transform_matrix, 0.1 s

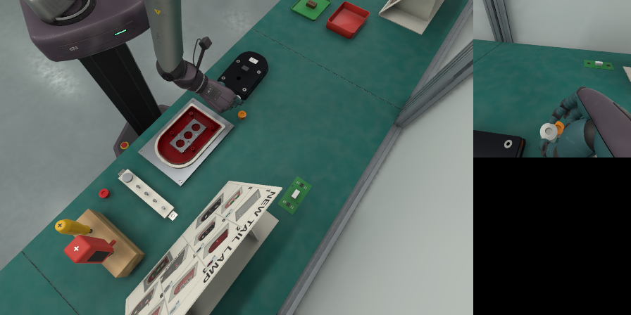R 332 327 69, -17 54 -82, 95 30 1, 13, tips 15 28 124, 15 66 125, 7 45 62, -10 42 56, -22 42 51. Base. Camera 773 98 753, -34 18 -92, 47 88 0
matrix: -0.251 0.954 -0.167 0.332 0.784 0.301 0.543 0.327 0.568 0.005 -0.823 0.069; gripper: 0.013; thumb: 0.015 0.028 0.124; index: 0.015 0.066 0.125; middle: 0.007 0.045 0.062; ring: -0.010 0.042 0.056; little: -0.022 0.042 0.051
base: 0.000 0.000 0.000

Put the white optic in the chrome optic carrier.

matrix: -0.216 0.966 -0.144 0.337 0.794 0.259 0.549 0.249 0.568 0.004 -0.823 0.068; gripper: 0.000; thumb: 0.016 0.036 0.122; index: 0.016 0.059 0.123; little: -0.021 0.041 0.051
